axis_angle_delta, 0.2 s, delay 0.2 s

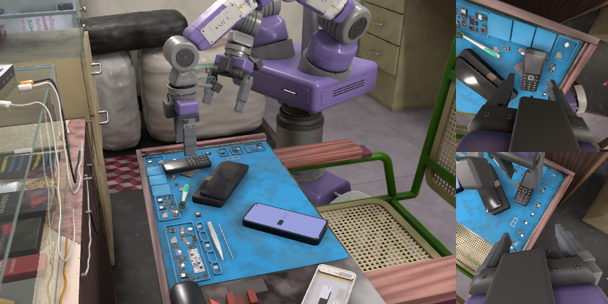R 418 105 769, 48 12 -87, 25 -97 0, 94. L 571 147 717, 2 -1 -100, -34 -94 0, 70. Camera 1161 1048 1239, -56 -69 -46, -77 64 -3

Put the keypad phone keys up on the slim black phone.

right position: 0.0 0.0 0.0; gripper: 9.4
left position: 0.1 0.0 -3.4; rotation: 0.86 -0.51 -0.06 0.7
